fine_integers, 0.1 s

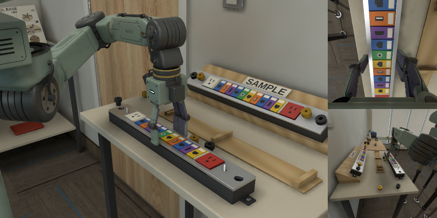R 502 -146 47, 0 0 -100, 100 0 0, 65. Base. Camera 51 -738 438, 55 73 -40, 80 -61 -2
50207,-14612,4657,22230,22190,25,6530,0,0,0

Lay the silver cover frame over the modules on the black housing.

50209,-14615,4557,22290,22232,149,7751,-6,-1,0
